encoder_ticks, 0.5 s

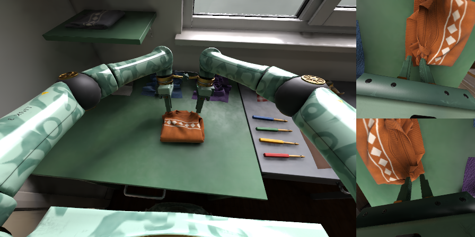R joints 91 10 -91 53 134 -110 -12, 563 -72 807, -31 9 -95, 95 1 -31, 21. L joints 88 9 -86 52 132 -114 -11, 562 66 808, -32 -9 -94, -95 4 31, 20. Torso joints 240. Base. Head 3 55. Camera 181 4 1263, 57 3 -82, 5 -100 0
3078,2160,1013,2649,3577,795,1913,21,3055,2149,1071,2642,3551,751,1926,20,240,0,0,2048,2082,2673

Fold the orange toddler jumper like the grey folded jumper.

3110,2194,1024,2724,3487,860,1927,24,3083,2186,1083,2722,3458,816,1935,26,240,0,0,2048,2082,2672
